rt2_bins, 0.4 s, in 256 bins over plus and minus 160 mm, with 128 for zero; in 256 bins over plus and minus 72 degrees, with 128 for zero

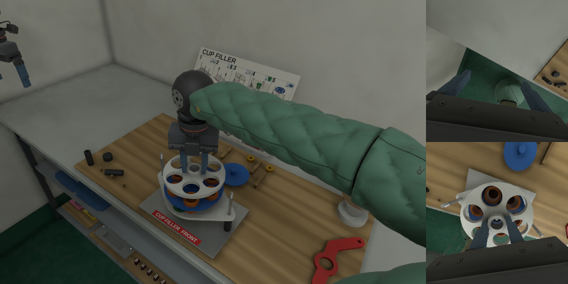R 617 -263 177, 0 0 -100, 27 -96 0, 37. L 714 405 237, 0 0 -100, 0 -100 0, 110. Base. Camera 167 -450 647, 75 24 -62, 33 -94 4

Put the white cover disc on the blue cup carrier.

0 128 128 125 128 128 128 184 128 128 128 128 128 128 0 128 128 128
